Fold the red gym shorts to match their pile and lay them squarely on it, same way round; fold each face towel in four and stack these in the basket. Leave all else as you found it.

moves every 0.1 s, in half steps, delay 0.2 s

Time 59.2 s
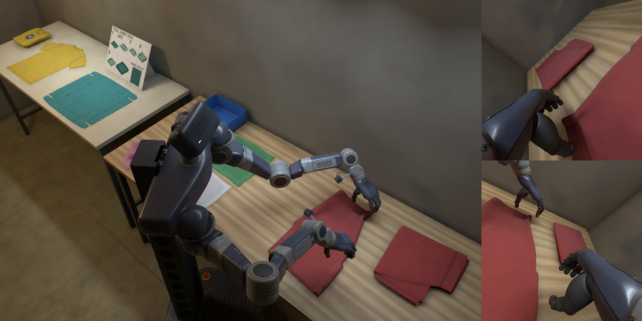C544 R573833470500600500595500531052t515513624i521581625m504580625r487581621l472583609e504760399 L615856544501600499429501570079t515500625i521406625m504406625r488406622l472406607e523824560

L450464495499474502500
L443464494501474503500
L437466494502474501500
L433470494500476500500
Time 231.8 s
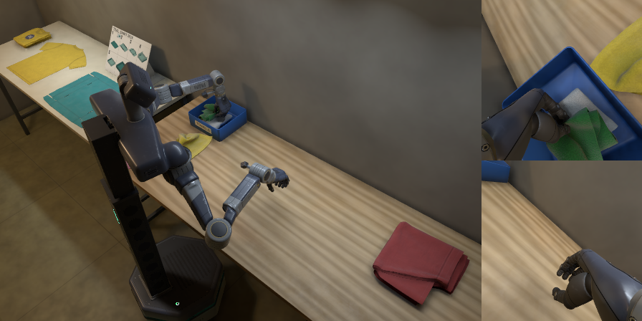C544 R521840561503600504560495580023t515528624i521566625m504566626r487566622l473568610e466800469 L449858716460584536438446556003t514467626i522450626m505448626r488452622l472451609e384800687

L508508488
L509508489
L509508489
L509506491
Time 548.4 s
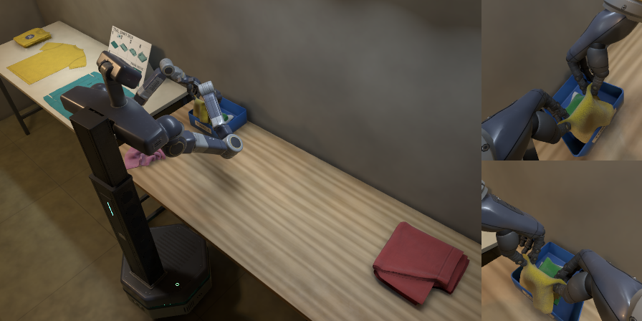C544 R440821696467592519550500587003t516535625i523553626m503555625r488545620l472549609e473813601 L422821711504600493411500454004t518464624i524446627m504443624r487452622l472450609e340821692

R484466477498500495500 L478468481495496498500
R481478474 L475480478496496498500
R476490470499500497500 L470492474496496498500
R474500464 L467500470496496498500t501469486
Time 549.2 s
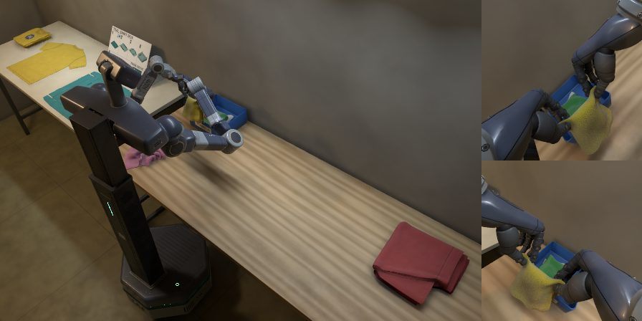C544 R431814686471594517550500587003t516535625i523553626m503555625r488545620l472549609e473811603 L413814701508599488414501449004t518464624i524445627m504443624r487452622l472450609e337824690

R498520490 L492520494502502501500l500501500
R499524493 L494524495t501469486i495524490
R499524493502500501500 L495524498502500501500
R501520494 L496522498503500503500t501468485
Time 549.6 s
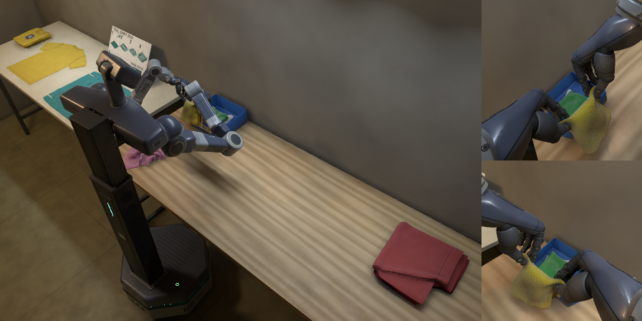C544 R429818684470594517550500587003t516535625i523553626m503555625r488545620l472549609e472814600 L411818699507599488414501450004t518464624i523445627m504443625r487452622l472451609e335827687

R502512496 L496512498t501467485m501508497
R502502496
L497500501500500500500
Li495524490m500509496
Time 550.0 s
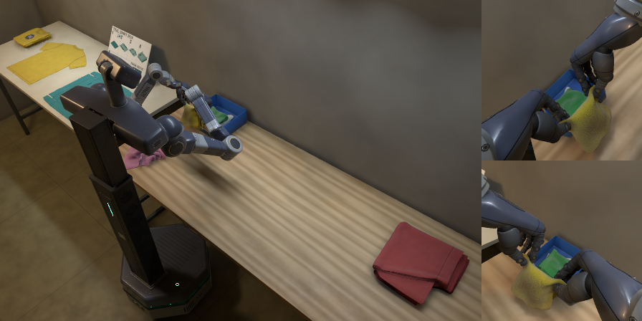C544 R428822683470594517550500587003t516535625i523553626m503555625r488545620l472549609e472816599 L411822699506599489413500450004t518464625i523446627m505443625r487452622l472451609e334829685

hold
hold
hold
hold
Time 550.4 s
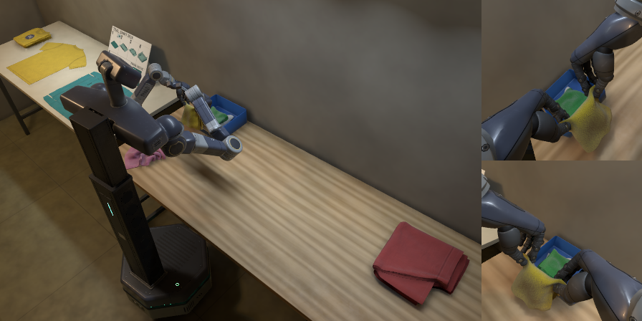C544 R428822683470594517550500587003t516535625i523553626m503555625r488545620l472549609e472816599 L411822699506599489413500450004t518464625i523446627m504444625r487452622l472451609e334829685

hold
hold
hold
hold
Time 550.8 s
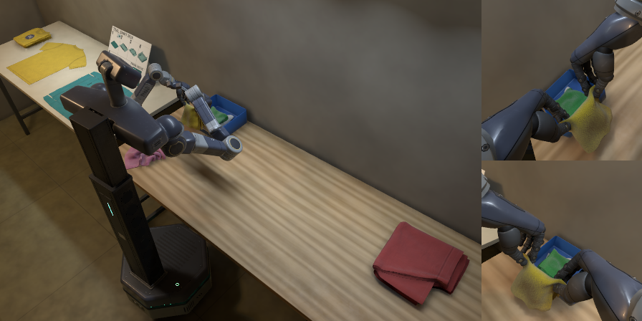C544 R428822683470594517550500587003t516535625i523553626m503555625r488545620l472549609e472816599 L411822699506599489413500450004t518464625i523446627m504444625r487452622l472451609e334829685

R508500501499502502500 L502502505502502501500
R512504508 L506504511501502503500
R515506511501500503500 L509506515501502503500
R517508512500500504500 L512508516503502503500e501490512
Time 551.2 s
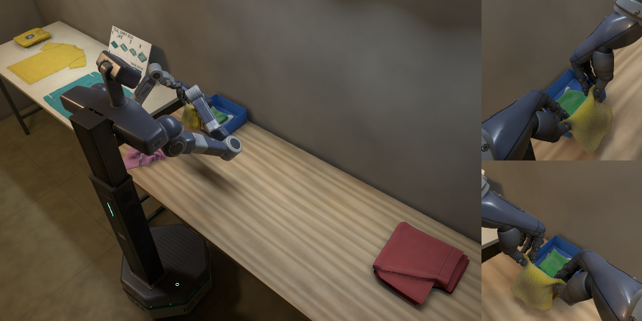C544 R429822684469594517550501586003t516535625i523553626m503555625r488545620l472549609e471816599 L412822700506599489413500451004t518464625i523446627m504444625r487452622l472451609e335829686

R520508513 L514508517503502503500
R522506514498500504500 L515506520500502504500
R523506517500500504500e503494497 L516508523500502504500
R524506520500502504500 L518508523503502503500
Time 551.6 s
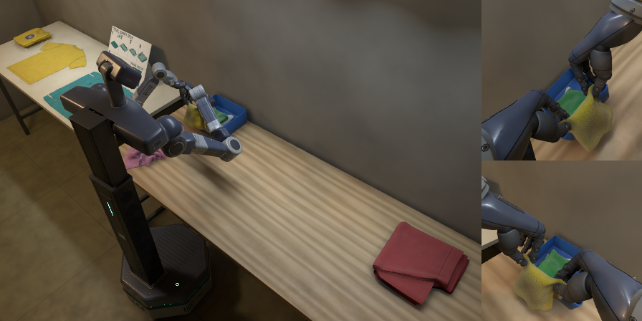C544 R432825688467593517550502587003t516535625i523553626m503555625r488545620l472549609e471817598 L415824703503599490412498452004t518464625i523446627m504444625r487452622l472451609e336827688

R528506521498502504500 L520506524503504503500t501466484
R527504523498500505500 L521506527502504505500
R528504526499500506500 L522506529
R530506526500502504500 L524506530500502504500
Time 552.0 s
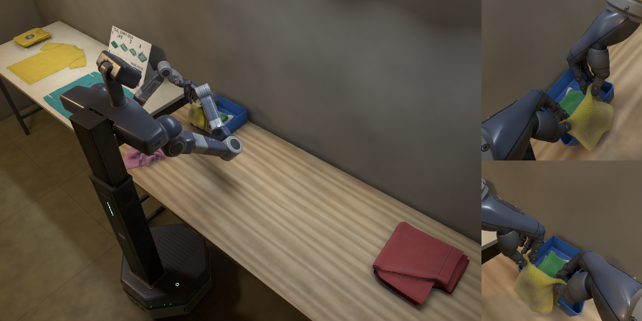C544 R437826693463592515550505587003t516535625i523553626m503555625r488545620l472549609e471816599 L420826708500599490411495455004t518464625i523446627m504444625r487452622l472451609e339823690

R531506525498502504500 L524506530500502504500
R532506525498500504500 L524508530500502504500
R530510526498500504500 L524512530500502504500
R530514526497500503500 L523516532498500504500
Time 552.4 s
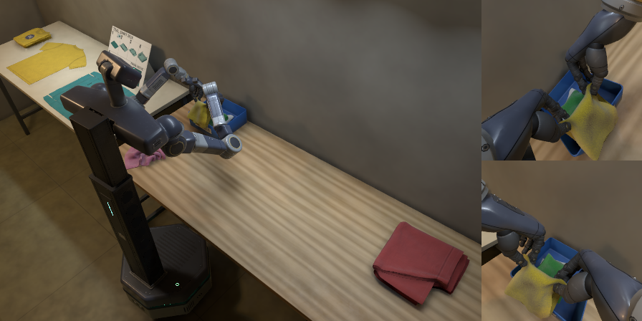C544 R443828699460590514550508586003t516535625i523553626m503555625r488545620l472549609e471815601 L425828715496599489410492456004t518464625i523446627m504444625r487452622l472451609e344819692

R530516526496502505500 L521518531497500503500
R531518525497502503500e500486515 L522520529498500504500
R529522524497500503500e501486513 L522522529498498504500r500501500
R528522521497500503500 L519524526498500504500
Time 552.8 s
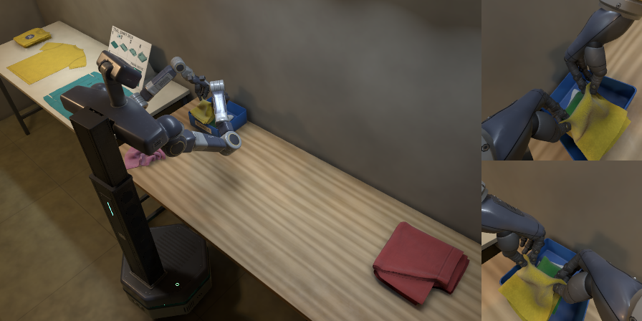C544 R448832706457589512549513586003t516535625i523553626m503555625r488545620l472549609e470813605 L431832721493599487410488457004t518464625i523446627m504444625r487452622l472451609e348816693

R526522520497502503500 L517524525498500504500
R524522520498502504500 L517524525498500504500
R523522517498500504500 L516526523497500503500
R521524516497500501500 L513526521497500503500
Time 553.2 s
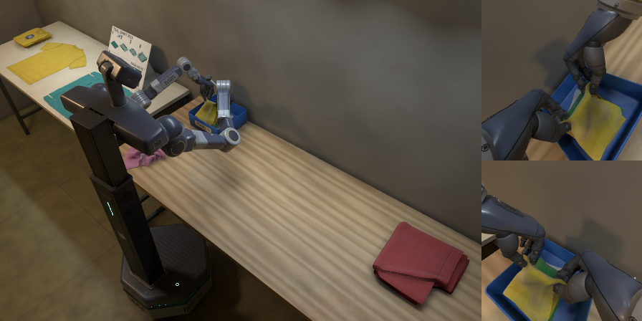C544 R453838711455589509549516586003t516535625i523552626m503555625r488545620l472549609e469811608 L436837727491598485411485457004t518464625i523446627m504444625r487453622l472451609e353813694

R520524513497500501500 L511524520498500504500
R518522513497500501500 L510524517
R517522510497502501500 L509524515499500502500
R512520508499502502500 L505522513498498504500
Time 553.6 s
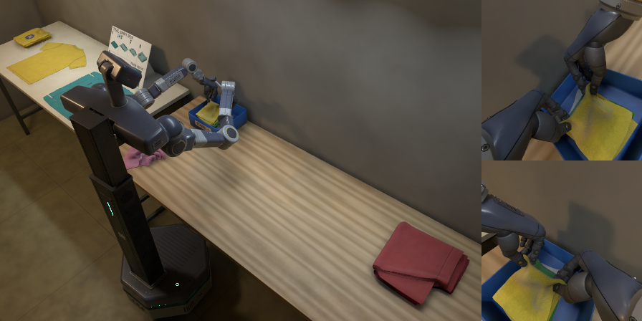C544 R457844715453588507548519585003t516535625i523552626m503555625r488545620l472549609e467810612 L440843731489598482411482458004t518464625i523446627m504444625r487453622l472451609e358810693

R513518506499500502500 L504520511
R512518503 L502520510
R510516502 L500518509499500502500
R508514501499502502500 L499516506
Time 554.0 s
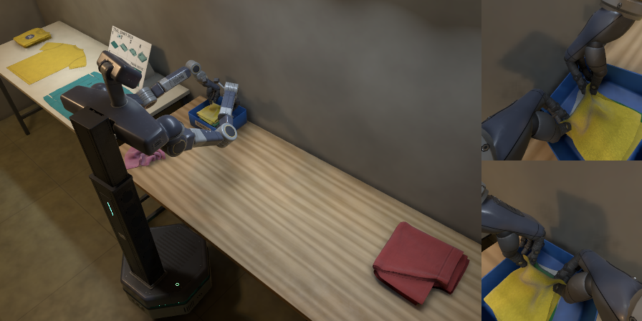C544 R459849718452587506548521585003t516535625i523552626m503555625r488545620l472549609e465810614 L442848733487597480412480458004t518465625i523446627m504444625r487453622l472451609e361809693

R507508499 L498508504
L497502503
hold
hold
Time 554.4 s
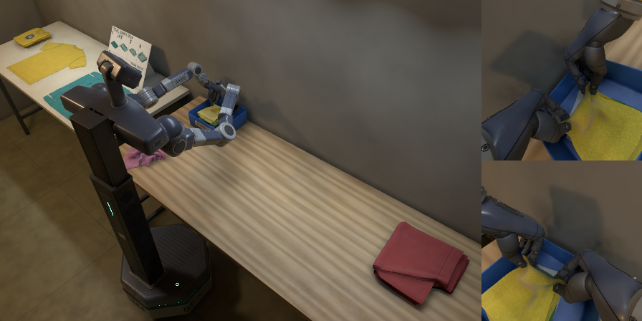C544 R460851719451587506548522585003t516535625i523552626m503555625r488545620l472549609e464810615 L443851734487597480412479458004t518465625i523446627m504444625r487453622l472451609e362808692

hold
R502496496t503534485i496478490m501493497 Lt501466484
Rt501525490i497486494m501497498r500505501l499504500 L496498500t500475490i497516494m500504498r500495500l500496501
R503494497t500508497i498501499m501504500r500511502l499513501 L497496501t498492496i498499499m500497499r499486502l499489501
R503494499t499495499i499510499m500509501r499516502l499516501 Lt497505499i499491499m500492500r500485500l500484501
R501494498t499492500m500509501r500511500l501512500 L498496499t496507499i497493498m500491500r501491499l500488500
R499494497t499492500i499509498m500508501r500508500l500507499 Lt497509500i497491497m500493500r501493499
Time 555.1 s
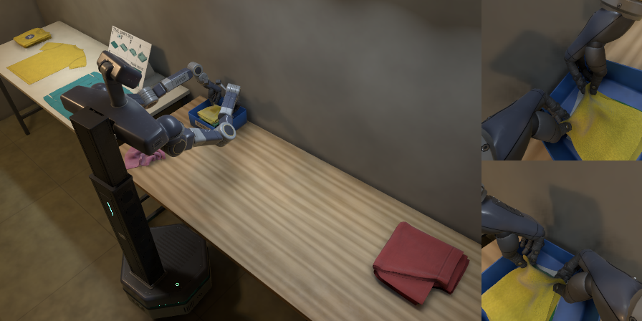C544 R460851719451587506549522585007t516536625i522557627m504558625r488552621l471556610e464810615 L443851734487597480412479458006t518464624i523445627m504442625r487445623l471444610e363808693

Rt499495500m500503500r500506500l501504499 L499496497t498505500i498492498m500497500l501496499
Rt500499500i500502500 Lt499501500i500496500
Rm500499499l501501500 Lm500501501
Rt500501500i500498500m500499500 Lt501496500i501500501m499500500r500503500l500502500
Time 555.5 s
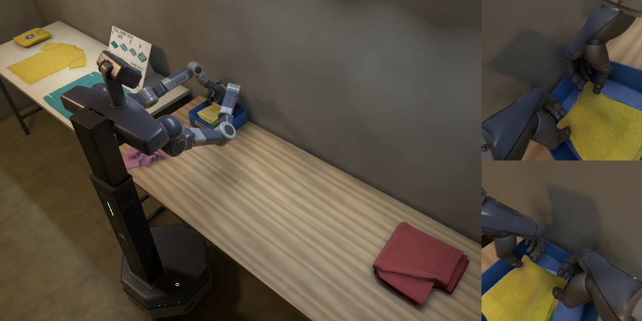C544 R461851719451587506549522585024t515528624i521567625m504566626r487564621l472567609e464809615 L443850735487597480412479458023t515472624i520434624m504434625r488436622l472434609e363808693

Lt501491499i500502500m500501500
Ri500499500 Lt501499500i500499500l500503500
Lt500497499i500503499m500503499r500503500l500503500
R499498497 Lt500496499i500503499m500504499l500503500
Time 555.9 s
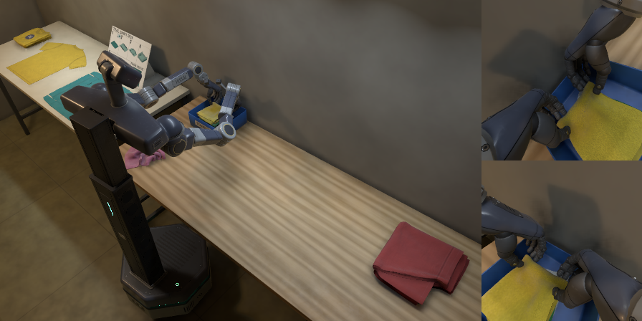C544 R461851719451587506549522585022t515529624i521565625m504565625r487565621l472567609e464809615 L443850735487597480412479458017t515467624i521435625m504435625r488438622l472435609e363808693

Lt500497500i500503500m500502500
Li500501500
R502496501 L500496500t500501500r500501500l500501500
R506492507 L506494507m500501500r500502500l500502500
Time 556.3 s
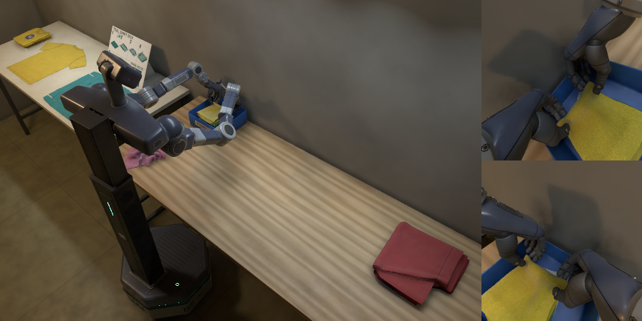C544 R461850719451587506549522585021t515529624i521565625m504565626r487565621l472567609e464809615 L443850735487597480412479458013t515465624i521437625m504437625r488440622l472438609e363808693

R509488510 L511488509
R511484509 L511484509t500501501
R509480509501500498500 L507478508i500499501
R506472505 L504472506503500499500t500504501i500498501m500497500r500493500l500493500
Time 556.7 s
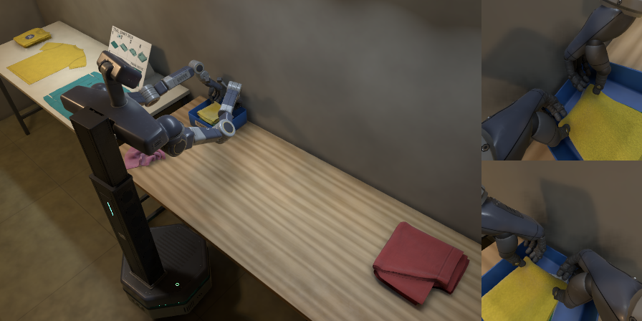C544 R463848721451587506549522585021t515529624i521565625m504565626r487565621l472567609e463806618 L445849737486597480412479458014t515467624i521437625m504438625r488442622l472440609e366804693

R504464502502500496500 L501466503503500497500
R500464496504500495500 L498462499504500495500l500494500
R498462490506500496500 L494462495504500495500e485496509
R492462483507500494500e519498482 L486462487504500495500e475506511
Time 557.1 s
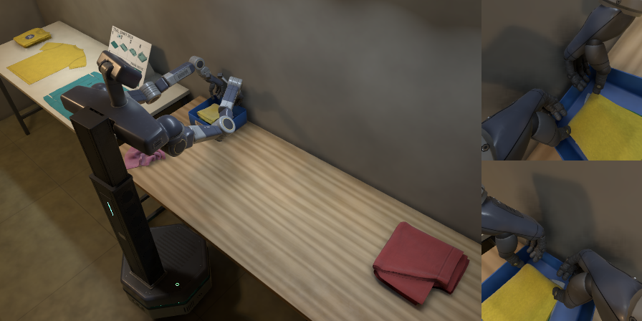C544 R464842722453588507549519585021t515529624i521565625m504565626r487565621l472567609e464804619 L446842738488598482411482457020t515470625i521435625m504435625r488436622l472434609e366801694

R487460479507500494500 L481462483507500494500e470516508
R484462473507500494500 L479462479508500493500
R483464470507500494500 L476464476507500494500
R483468470505500494500 L476466476506500496500
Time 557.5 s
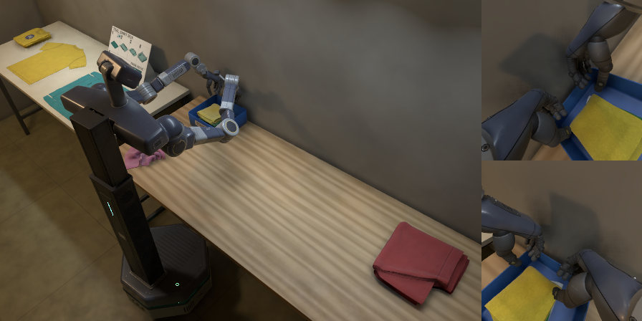C544 R462833719457589512550513586021t515529624i521565625m504565626r487565621l472567609e469805613 L443833736493599487411488457020t515471625i521435625m504435625r488435622l472433609e359805696

R484470471504500495500 L477470479504500495500
R484472471503498497500 L477472479504500495500
R483474470504498495500 L476476476504500495500
R483478470504500495500 L474476475503502497500
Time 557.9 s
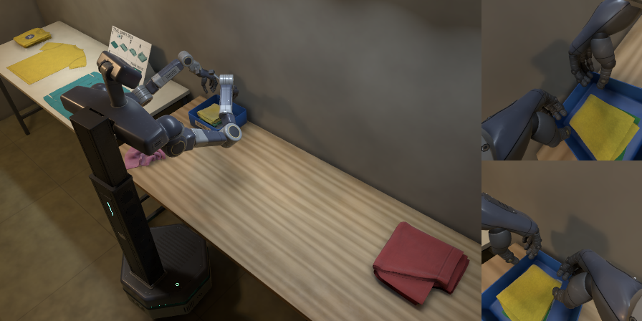C544 R459827713460591515550507586021t515529624i521565625m504565626r487565621l472567609e472807608 L438827731497600492410493456020t515471625i521435625m504435625r488435622l472433609e353809696

R483480470503500497500 L476478476503500497500
R483480470503500497500 L478482477503500497500
R484482473503500497500e507502484 L478484477503500497500
R485488476503500499500e507500485 L479486479
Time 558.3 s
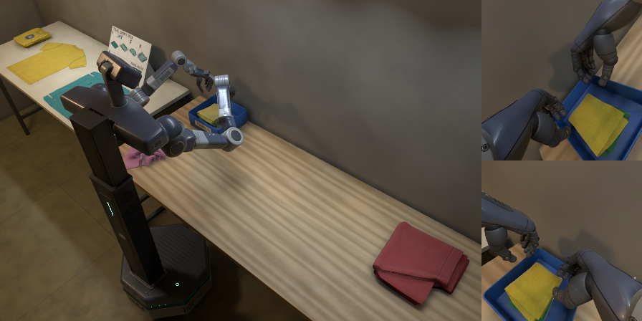C544 R455822706463591518550503586021t515529624i521565625m504565626r487565621l472567609e473809604 L433822726500600495410497456020t515471625i521435625m504435625r488435622l472433609e348812696

R485490476503500499500 L482488481501500498500
R487490479 L484492482501500498500
R491492485501498498500 L489494486
R495496491 L494496493
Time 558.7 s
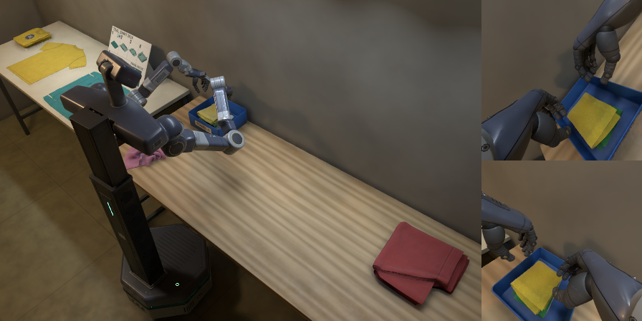C544 R452820702464591520551501586021t515529624i521565625m504565626r487565621l472567609e475810600 L429820722501600496410500456020t515471625i521435625m504435625r488435622l472433609e345814695

hold
L498498499
hold
hold
hold
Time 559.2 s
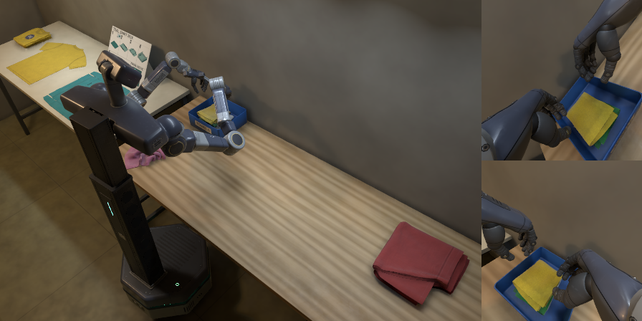C544 R452819701465591520550500587021t515529624i521565625m504565626r487565621l472567609e475810600 L428819722501600496410500456020t515471625i521435625m504435625r488435622l472433609e345815695

B498500500
B492502499
B483505498
B473507496
B463509495
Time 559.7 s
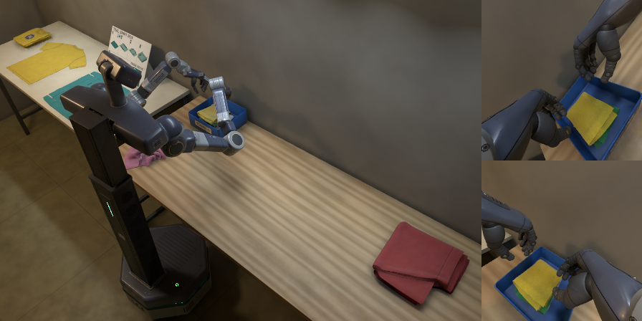C544 R451820699464591520550501587021t515529624i521565625m504565626r487565621l472567609e472810597 L428820720501600496410499456020t515471625i521435625m504435625r488435622l472433609e342815693

B455511495
L497498497501500498500 B449513494
L498500499 B444515493
B440516492
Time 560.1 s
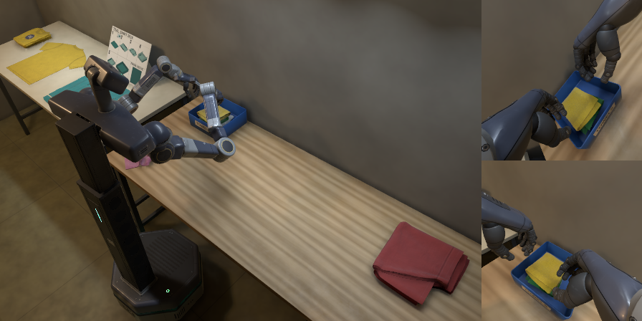C544 R436819684465591521552500586021t515529624i521565625m504565626r487565621l472567609e457810583 L413819705502600497409500458020t515471625i521435625m504435625r488435622l472433609e328815681

B438516492
B437516492
B436517492
B438516492
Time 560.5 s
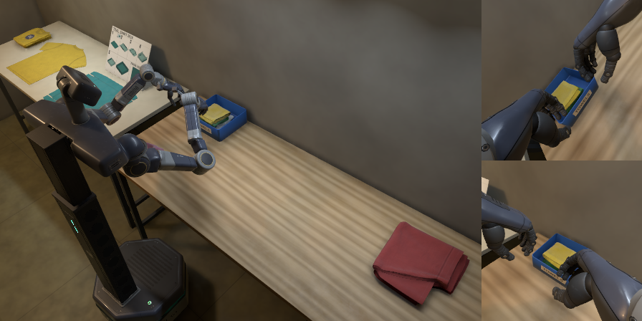C544 R418819667466591522553500585021t515529624i521565625m504565626r487565621l472567609e434810563 L396819689502600496408500460020t515471625i521435625m504435625r488435622l472433609e308815664

B442515493
B446514493
B452513494
B459510495
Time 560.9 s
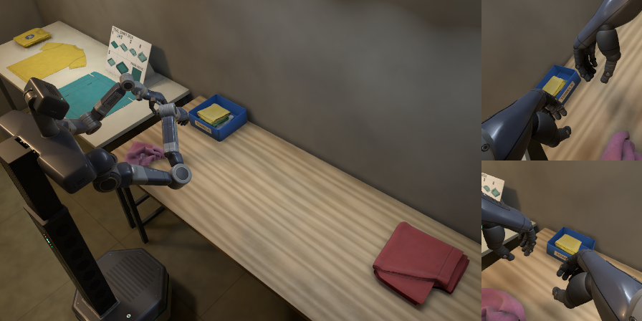C544 R398819648466591523555500583021t515529624i521565625m504565626r487565621l472567609e412810545 L376819671502600496408500462020t515471625i521435625m504435625r488435622l472433609e288815648

B468508496
B476506497
B486504498
hold
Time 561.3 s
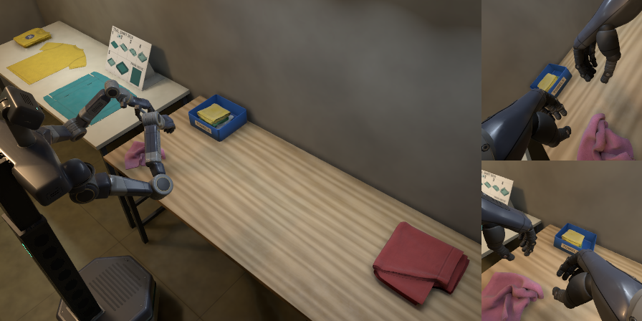C544 R385819637467591523557500582021t515529624i521565625m504565626r487565621l472567609e399810534 L363819660502600496407500463020t515471625i521435625m504435625r488435622l472433609e277815639

hold
hold
hold
hold
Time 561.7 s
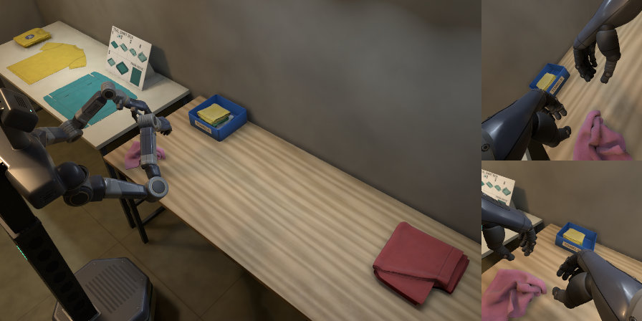C544 R384820636466591523557500582021t515529624i521565625m504565626r487565621l472567609e398810534 L362820659501600496407500464020t515471625i521435625m504435625r488435622l472433609e276815639

hold
hold
hold
hold
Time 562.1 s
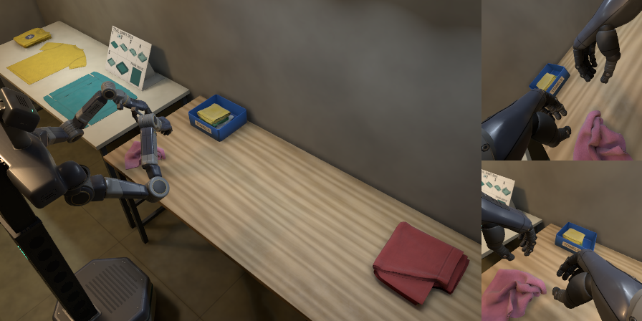C544 R383819636467591523557500582021t515529624i521565625m504565626r487565621l472567609e398810533 L362819658502600496407500464020t515471625i521435625m504435625r488435622l472433609e276815639

hold
R494500489499496497500t500495500i500505500m500505500r500505500l500505500 L489502491500498500500t500505500i500496500m500496500r500495500l500495500
R489504480498492495500 L478508486499496502500t500513500i500487500m500487500r500487500l501488500
R486506472497488492500 L471512481498496504500t500515500i500485500m500486500l501488500
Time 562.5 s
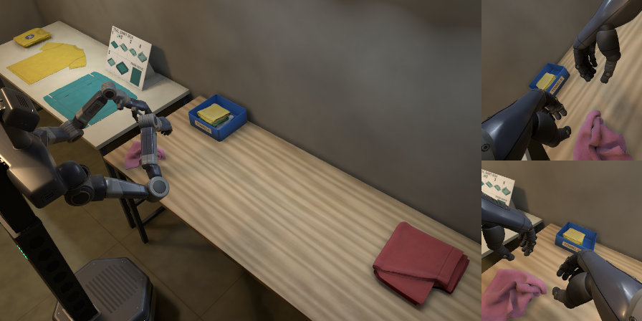C544 R383819636467591523557500582021t515529624i521565625m504565626r487565621l472567609e398810533 L362820658502600496407500463020t515471625i521435625m504435625r488435622l472433609e276816639

R485508469496486489500 L469512477500496504500m500489500r500489500l501491500
R484510467494484489500 L465516476500494504500l500494500
R481510463494482489500 L461518474500494504500
R479510458492480488500 L456520471498494505500t500501500
